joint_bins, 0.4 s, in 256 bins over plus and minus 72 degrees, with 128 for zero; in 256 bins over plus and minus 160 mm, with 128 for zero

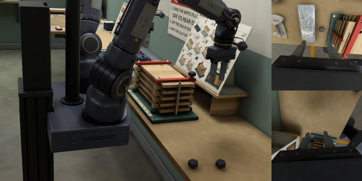R joints -35 28 -33 90 -5 68 80, 478 -179 232, 0 1 -100, -95 -30 0, 42. L joints 7 10 -13 97 -18 67 -14, 400 391 227, 0 0 -100, 0 -100 0, 66. Torso joints 511. Base. Camera -210 -1165 606, 33 87 -36, 94 -32 8

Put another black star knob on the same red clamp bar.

155 118 139 141 118 117 40 120 128 128 128 128 128 128 128 153 128 128 128 128
